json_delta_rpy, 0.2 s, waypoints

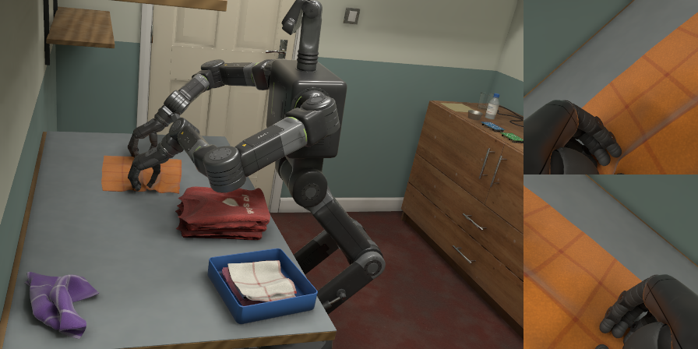R 483 -203 15, 3 6 -100, 100 9 3, 14, tips 16 35 122, 21 62 125, 4 66 125, -12 62 122, -28 64 110. L 487 19 15, 2 -5 -100, -100 9 -3, 16, tips 15 -32 124, 21 -64 125, 4 -63 125, -13 -64 122, -28 -66 109. Base. Camera 586 1617 784, -26 -88 -40, -96 23 13

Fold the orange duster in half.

{"right": {"position": {"x": -1.1, "y": -0.1, "z": -3.1}, "rotation": {"roll": 0.0, "pitch": 0.3, "yaw": 0.0}, "grip": 0.23, "thumb": {"thumb_x": -1.0, "thumb_y": -6.0, "thumb_z": 2.0}, "index": {"index_x": 0.0, "index_y": 3.0, "index_z": 1.0}, "middle": {"middle_x": 0.0, "middle_y": -1.0, "middle_z": 1.0}, "ring": {"ring_x": 0.0, "ring_y": 3.0, "ring_z": 0.0}, "little": {"little_x": 0.0, "little_y": 4.8, "little_z": 0.0}}, "left": {"position": {"x": -0.7, "y": 0.1, "z": -4.0}, "rotation": {"roll": 0.0, "pitch": 0.3, "yaw": 0.0}, "grip": 0.21, "thumb": {"thumb_x": 0.0, "thumb_y": 3.0, "thumb_z": 1.0}, "index": {"index_x": 0.0, "index_y": 1.2, "index_z": 0.0}, "middle": {"middle_x": 0.0, "middle_y": -0.9, "middle_z": 0.9}, "ring": {"ring_x": 0.0, "ring_y": 2.0, "ring_z": 0.0}, "little": {"little_x": 0.0, "little_y": 2.0, "little_z": 0.0}}}
